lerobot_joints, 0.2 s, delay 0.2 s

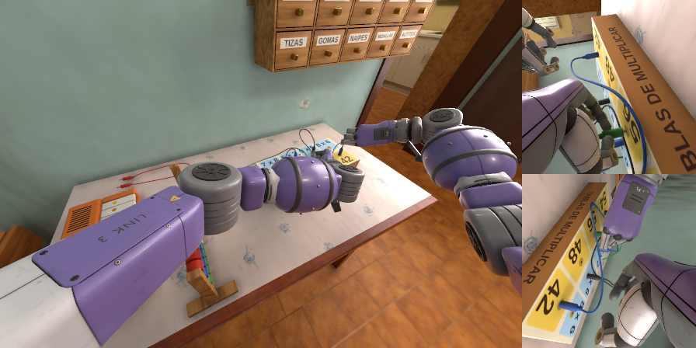R joints 93 31 -27 42 98 -72 -140, 736 -251 135, 80 24 -55, -28 96 0, 11, tips 17 28 106, 18 65 107, 7 43 74, -10 40 66. L joints 102 -11 -95 59 4 -77 25, 663 -100 78, 58 66 -48, -75 66 -1, 2, tips 15 -34 107, 18 -57 109, 7 -46 63, -10 -43 55. Torso joints 347. Base. Camera 191 8 470, 72 7 -69, 9 -100 0
{"right_j1.pos": 93.3, "right_j2.pos": 30.9, "right_j3.pos": -27.3, "right_j4.pos": 41.5, "right_j5.pos": 98.1, "right_j6.pos": -72.0, "right_j7.pos": -140.1, "right_grip.pos": 11, "right_thumb_x.pos": 17.2, "right_thumb_y.pos": 28.3, "right_thumb_z.pos": 105.8, "right_index_x.pos": 17.8, "right_index_y.pos": 65.3, "right_index_z.pos": 107.3, "right_middle_x.pos": 6.6, "right_middle_y.pos": 43.3, "right_middle_z.pos": 73.6, "right_ring_x.pos": -10.1, "right_ring_y.pos": 40.4, "right_ring_z.pos": 66.1, "left_j1.pos": 102.5, "left_j2.pos": -11.1, "left_j3.pos": -95.4, "left_j4.pos": 58.5, "left_j5.pos": 4.3, "left_j6.pos": -76.9, "left_j7.pos": 25.5, "left_grip.pos": 2, "left_thumb_x.pos": 15.4, "left_thumb_y.pos": -34.3, "left_thumb_z.pos": 106.6, "left_index_x.pos": 18.2, "left_index_y.pos": -57.2, "left_index_z.pos": 109.4, "left_middle_x.pos": 6.5, "left_middle_y.pos": -45.7, "left_middle_z.pos": 62.6, "left_ring_x.pos": -10.1, "left_ring_y.pos": -43.1, "left_ring_z.pos": 55.4, "t1.pos": 346.7, "forward.pos": 0.0, "left.pos": 0.0, "turn_left.pos": 0.0}

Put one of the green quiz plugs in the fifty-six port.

{"right_j1.pos": 93.3, "right_j2.pos": 30.9, "right_j3.pos": -27.3, "right_j4.pos": 41.6, "right_j5.pos": 98.1, "right_j6.pos": -72.0, "right_j7.pos": -140.1, "right_grip.pos": 11, "right_thumb_x.pos": 17.2, "right_thumb_y.pos": 28.2, "right_thumb_z.pos": 105.8, "right_index_x.pos": 17.8, "right_index_y.pos": 64.8, "right_index_z.pos": 107.2, "right_middle_x.pos": 6.6, "right_middle_y.pos": 43.3, "right_middle_z.pos": 73.7, "right_ring_x.pos": -10.0, "right_ring_y.pos": 40.5, "right_ring_z.pos": 65.6, "left_j1.pos": 102.7, "left_j2.pos": -1.3, "left_j3.pos": -82.6, "left_j4.pos": 67.8, "left_j5.pos": 20.3, "left_j6.pos": -67.4, "left_j7.pos": 18.0, "left_grip.pos": 11, "left_thumb_x.pos": 15.7, "left_thumb_y.pos": -28.7, "left_thumb_z.pos": 106.5, "left_index_x.pos": 17.2, "left_index_y.pos": -64.7, "left_index_z.pos": 108.5, "left_middle_x.pos": 6.5, "left_middle_y.pos": -43.7, "left_middle_z.pos": 68.6, "left_ring_x.pos": -10.2, "left_ring_y.pos": -42.1, "left_ring_z.pos": 60.4, "t1.pos": 346.4, "forward.pos": 0.1, "left.pos": -0.2, "turn_left.pos": 0.0}
